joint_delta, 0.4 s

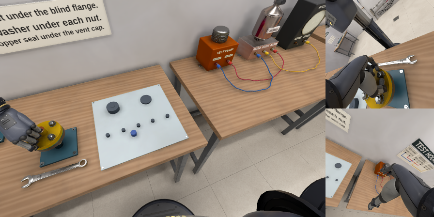R joints 132 60 -86 102 -86 97 -138, 479 -292 509, 0 0 -100, 100 0 0, 96, tips 15 -12 123, 21 106 124, 4 106 125, -13 107 122, -28 104 102. L joints 83 67 -98 82 122 -95 -132, 430 394 108, 6 -8 -99, 79 62 0, 15, tips 20 -26 107, 17 -68 108, 7 -44 67, -10 -41 58, -22 -41 53. Torso joints 748. Camera 124 -13 606, 60 -10 -79, -17 -99 0

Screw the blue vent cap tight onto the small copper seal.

L504502503503501495504499t498499499i500500499m500501506r500500507l501503506
